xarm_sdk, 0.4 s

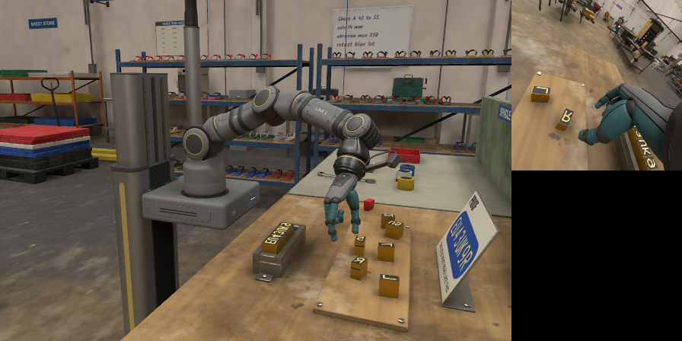R 544 -332 92, 20 -12 -97, -52 -86 0, 31, tips 12 9 104, 12 70 105, 6 36 62. Base. Camera 650 -1090 385, -35 91 -22, 93 36 0
arm.set_servo_cartesian([544.1, -332.0, 91.9, 180.0, -13.5, -31.1])
arm.set_gripper_position(328)
arm.move_thumb(12.5, 9.3, 104.4)
arm.move_index(12.1, 69.6, 104.8)
arm.move_middle(5.6, 36.2, 62.2)
base.move(0.0, 0.0, 0.0)

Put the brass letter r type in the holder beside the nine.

arm.set_servo_cartesian([575.5, -349.1, 66.0, 180.0, -11.9, -17.4])
arm.move_thumb(12.6, 9.4, 104.5)
arm.move_index(12.2, 69.7, 104.7)
arm.move_middle(5.6, 36.2, 62.3)
base.move(-0.1, 0.0, 0.0)
